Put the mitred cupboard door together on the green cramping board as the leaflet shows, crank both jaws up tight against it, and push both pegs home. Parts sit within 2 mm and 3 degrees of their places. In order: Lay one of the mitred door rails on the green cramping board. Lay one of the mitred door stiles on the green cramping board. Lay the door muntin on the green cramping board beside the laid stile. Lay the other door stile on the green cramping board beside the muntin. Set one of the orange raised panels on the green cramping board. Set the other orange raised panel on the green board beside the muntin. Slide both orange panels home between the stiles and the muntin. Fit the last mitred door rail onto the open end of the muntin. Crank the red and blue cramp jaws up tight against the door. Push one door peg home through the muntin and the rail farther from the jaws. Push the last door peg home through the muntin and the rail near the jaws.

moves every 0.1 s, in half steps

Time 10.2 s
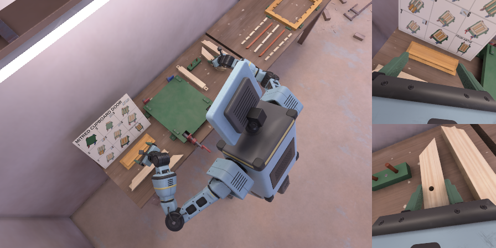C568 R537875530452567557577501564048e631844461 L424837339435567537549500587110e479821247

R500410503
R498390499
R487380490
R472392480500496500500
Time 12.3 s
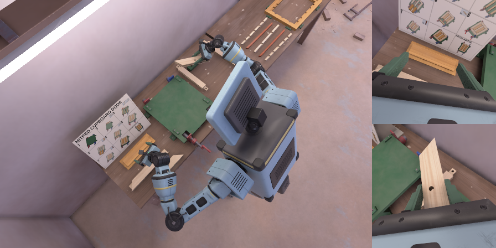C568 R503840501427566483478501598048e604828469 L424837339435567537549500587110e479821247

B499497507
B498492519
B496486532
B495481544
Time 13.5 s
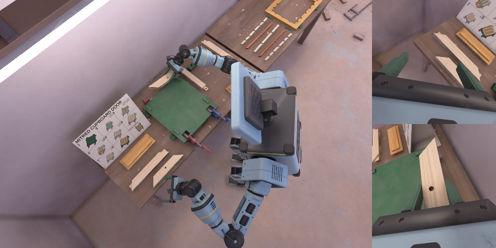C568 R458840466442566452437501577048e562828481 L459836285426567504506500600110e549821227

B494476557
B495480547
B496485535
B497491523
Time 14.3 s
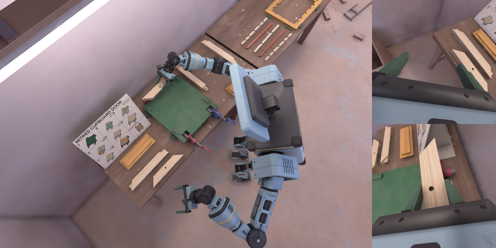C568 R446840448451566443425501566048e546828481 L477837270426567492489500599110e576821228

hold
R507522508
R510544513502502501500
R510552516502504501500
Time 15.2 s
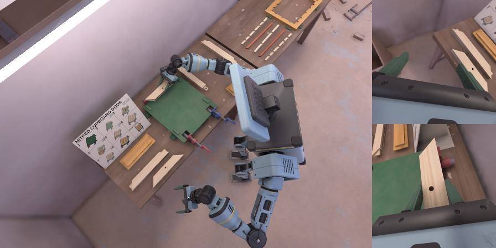C568 R448851451450566445426500567048e551832483 L477837270426567492489500599110e576821228

R498508496
R499520492
R501534493
R500540497
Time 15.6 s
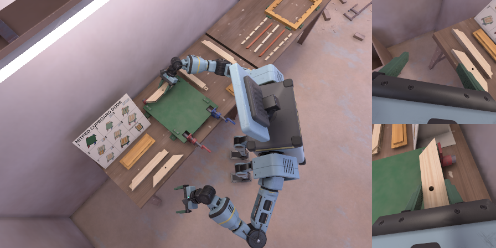C568 R448856450450566445426500567048e552834482 L477837270426567492489500599110e576821228

R500536500
R500524503
R500514503
R500510500
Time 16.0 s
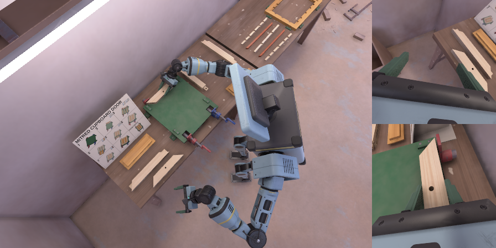C568 R448861450450566444426500567048e552836481 L477837270426567492489500599110e576821228

R496504502
R493504505
hold
hold
hold
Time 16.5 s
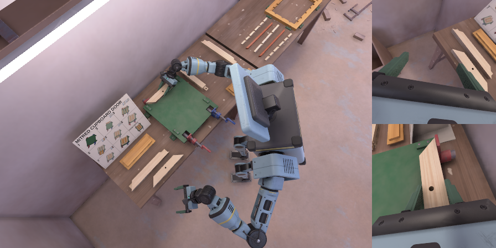C568 R448861451450566444426501567048e552836481 L477837270426567492489500599110e576821228

R499502502500500500514
hold
R498500499
R500494497
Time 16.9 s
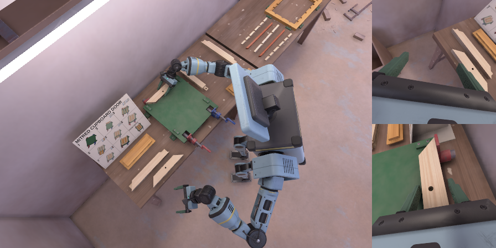C568 R447862451450566444426501567062e552836481 L477837270426567492489500599110e576821228

R501476498
R500456500
R500432500
R500422500
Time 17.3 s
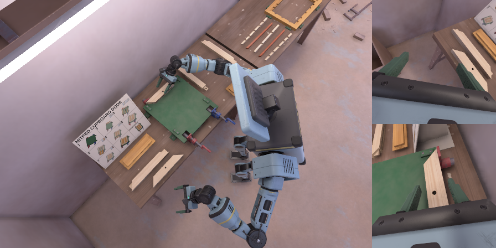C568 R447850451450566444426500567062e551833482 L477837270426567492489500599110e576821228

R500432500
R500452500
R500476500
R500492500
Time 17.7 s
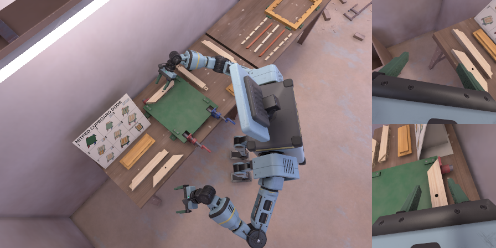C568 R447841451450566444426501567062e549828483 L477837270426567492489500599110e576821228

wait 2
B500501499
B501503493
B503508481
B506513467
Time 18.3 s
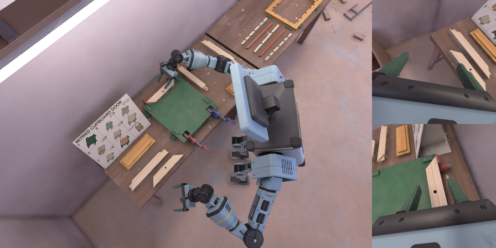C568 R450841455448566446429501570062e551828483 L473836273426567495493500600110e572821227

B509519454
B511523444
B512526436
B513528430
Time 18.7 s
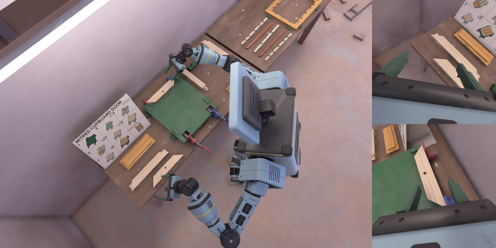C568 R461841471440566455440501580062e566828483 L456837287426567506508500600110e545821227

B513529426
B514530425
B514529428
B512527434
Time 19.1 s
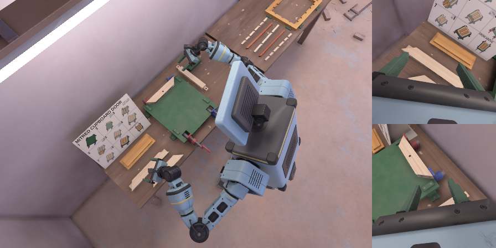C568 R484841492431566471462501592062e587828479 L433837316430567524532500595110e508821235

B511524440
B509520450
B507515462
B504511474
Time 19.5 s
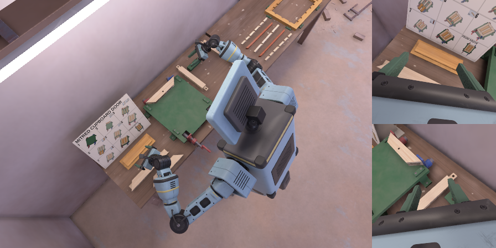C568 R499841502427566481475501597062e601828474 L424837334434567534545500589110e485821244

B502505487
hold
hold
hold
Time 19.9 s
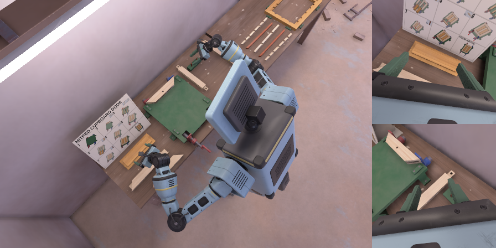C568 R500841503427566482476501597062e602828473 L424836336434567535546500589110e481821246

hold
R518500517500510500512
R541500538500524500500
R570500563500538500500
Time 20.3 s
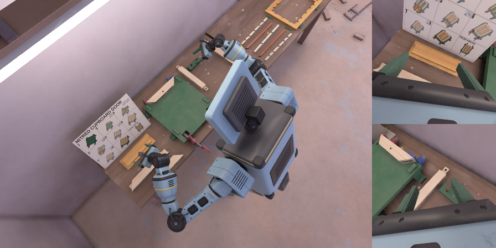C568 R506841508426566491488501599074e607828474 L424837336434567535546500589110e482821246

R586498579500546500500
R592500586502552501500
R595500586502554501500
R595500586500552500500
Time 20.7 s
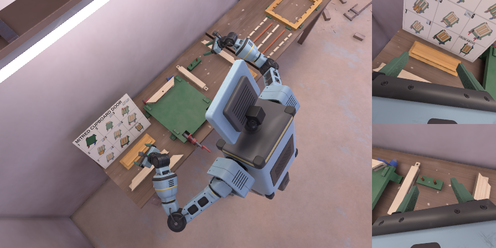C568 R524841525427566517522500597074e626827474 L424837336434567535546500589110e482821246

R595500586500554500500
R582506573500554500500e548490495
R571516562501552498500e535498492
R557532551501538498500
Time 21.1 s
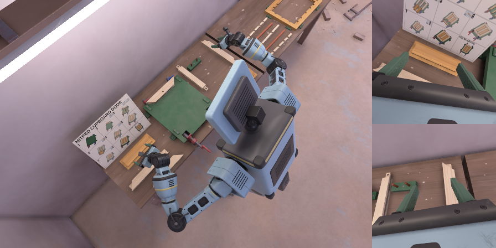C568 R544844543441566546562500579074e637825473 L424836336434567535546500589110e482821246

R549548542500524500500
R538570533
R527582521
R513574510
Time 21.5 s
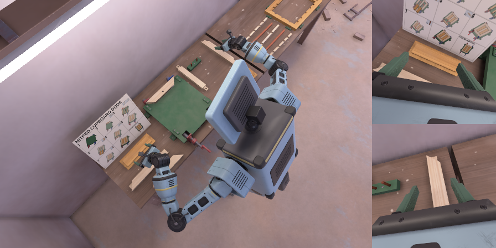C568 R552859549444566550567500574074e641827471 L424837336434567535546500589110e482821246

R503554502
R500528500
hold
R500500500
hold
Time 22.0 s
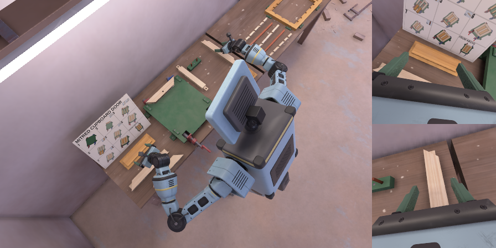C568 R552864549444566550567500574074e640830470 L424837336434567535546500589110e482821246

R500504500
R500518500
R502534501
R502542501
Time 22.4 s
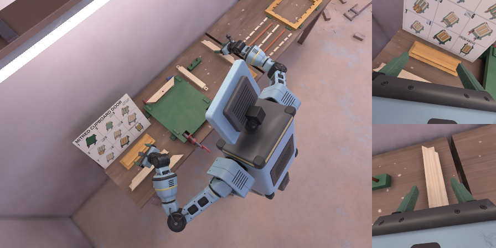C568 R552869549444566550567500574074e640831470 L424837336434567535546500589110e482821246

R500542503
R499538502
R500532500
R501520498
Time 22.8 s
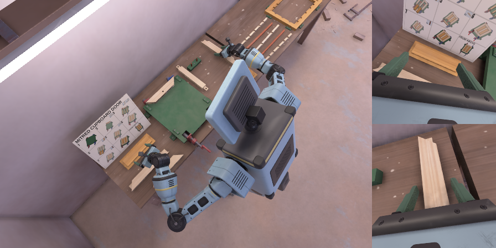C568 R552877549444566550567500574074e638835468 L424837336434567535546500589110e482821246

hold
hold
R500498500500502500462
hold
